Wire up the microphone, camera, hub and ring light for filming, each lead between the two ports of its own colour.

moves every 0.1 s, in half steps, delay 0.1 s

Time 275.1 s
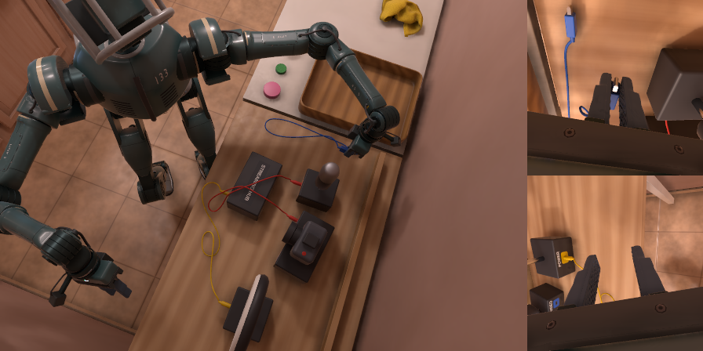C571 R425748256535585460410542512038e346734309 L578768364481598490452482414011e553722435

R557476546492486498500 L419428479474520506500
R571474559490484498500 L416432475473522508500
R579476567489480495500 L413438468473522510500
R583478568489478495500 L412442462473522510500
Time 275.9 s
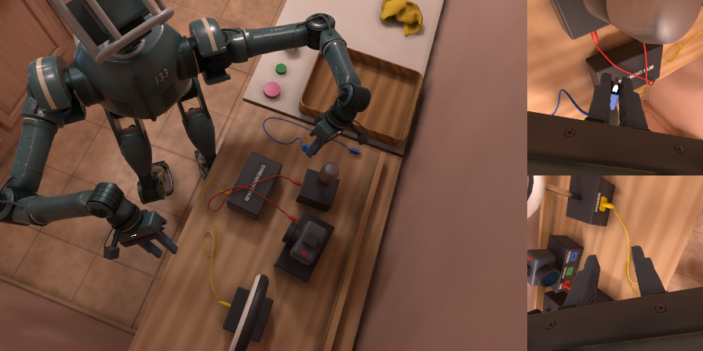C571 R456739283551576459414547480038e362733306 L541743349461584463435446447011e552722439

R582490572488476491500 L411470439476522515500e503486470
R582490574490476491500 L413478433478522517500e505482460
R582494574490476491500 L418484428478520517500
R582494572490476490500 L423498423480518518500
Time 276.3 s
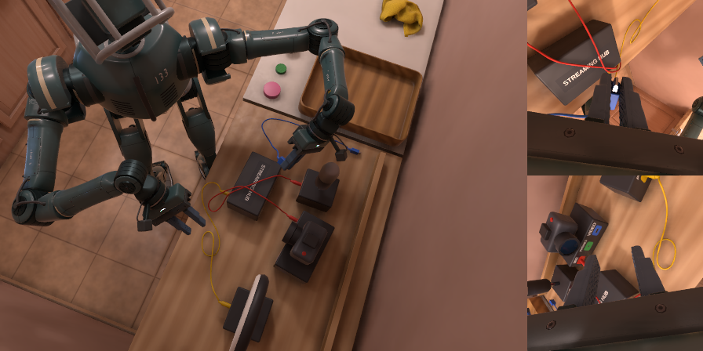C571 R474737298562569463422549461038e374733305 L523738335445572458435432468011e554719430

R582496574490478490500 L439512418482518516500
R582496574492478490500 L455526420484516517500
R582500574494478490500 L475532437487512513500
R574502570494482490500 L494530455490508508500
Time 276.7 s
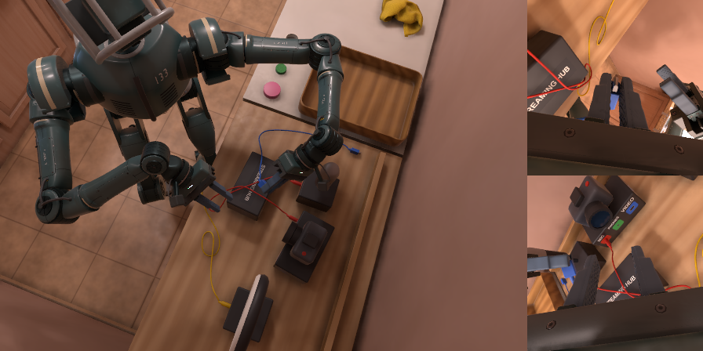C571 R491737314572562470433552446038e387734308 L513742319433560458440422484011e554719416

R560502561494486490500 L503518478
R543502545495488493500 L502506492
R523502524
L500500500
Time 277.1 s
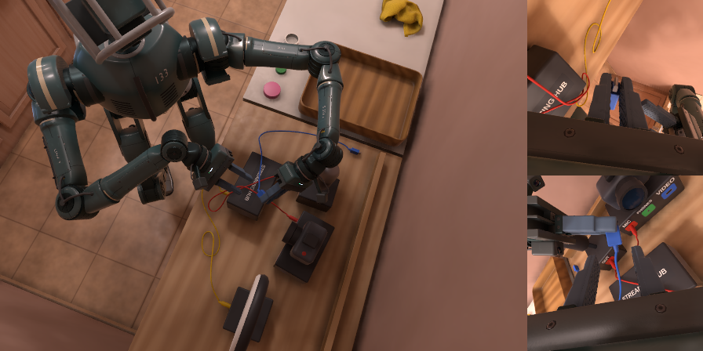C571 R501737324578558474441553439038e395735310 L513744316431559457441421487011e554720414

hold
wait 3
L502500502
hold
L500500502500500502500
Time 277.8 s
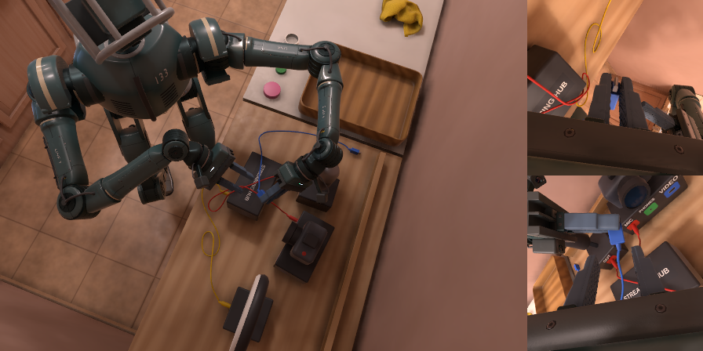C571 R501737324578558474441553439038e395735310 L513744316431559457441421487011e554720414

L500500500
hold
R504502499
R518514492
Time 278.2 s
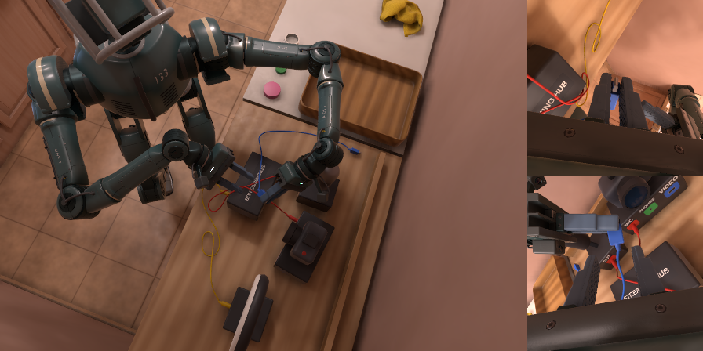C571 R501737324578558474441553439038e396735310 L513744316431558457441420487011e554721414

R534526487502500502500
R541530483
R539528482e521502509
R532526487
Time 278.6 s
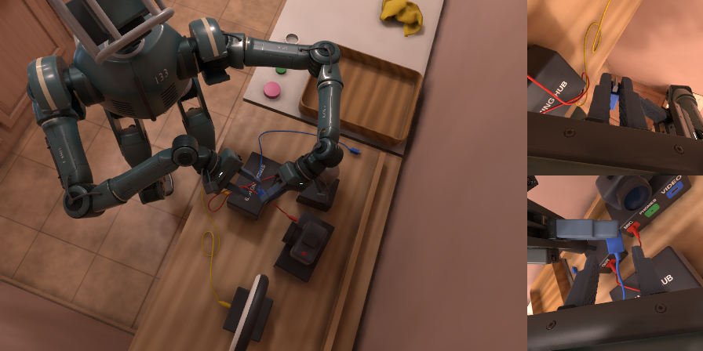C571 R508743321577559475440553440038e400737312 L513744316431558457441420487011e554721414

R525518491
R513512497
hold
R500500500
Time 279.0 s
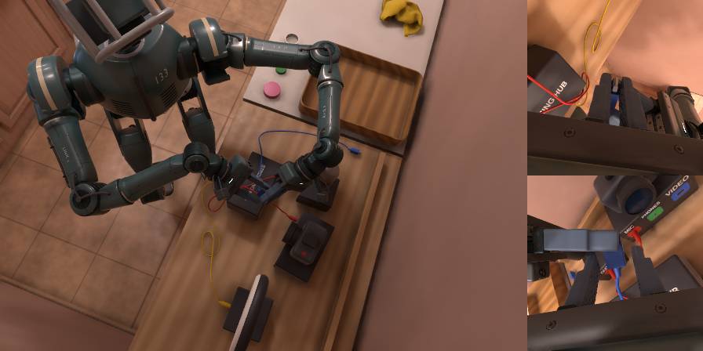C571 R512746320577559475440553440038e402738313 L513744316431558457441420487011e554721414

hold
R500498500500502500462
hold
R500500500500500500500
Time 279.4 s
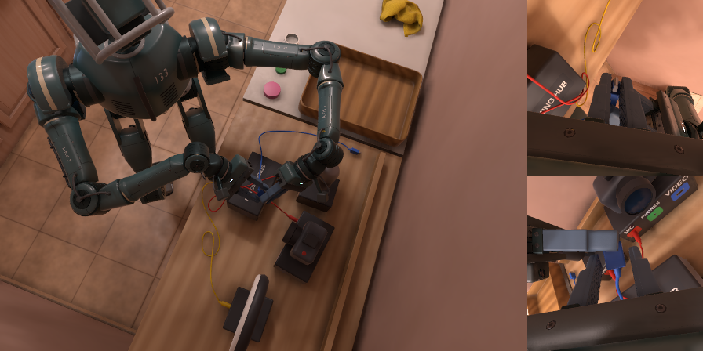C571 R512746320577559474440553440028e402737313 L513744316431558457441420487011e554721414

hold
hold
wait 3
L498500500500500500513
hold
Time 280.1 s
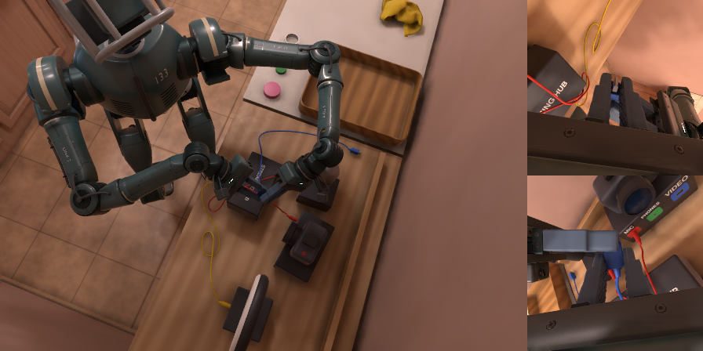C571 R512746320577559474440553440020e402737313 L513744316431558457441420487011e554721414

L500500500
hold
hold
hold
R494502509 L523484497
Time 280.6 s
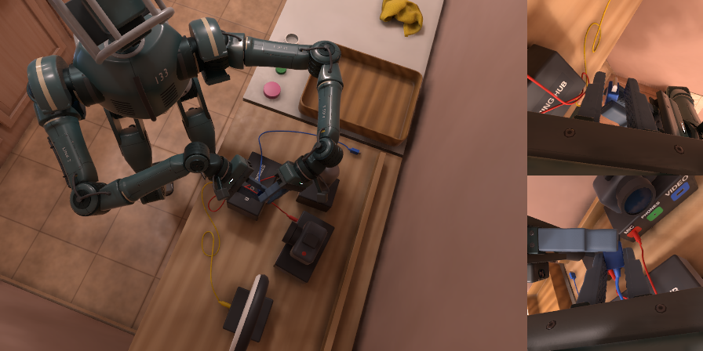C571 R512746320577559474440553440020e402737313 L513744316431558457441420487024e554721414

R488506516 L542462495
R491504514 L532430495
L511408498e495468487
L500408500e493460484
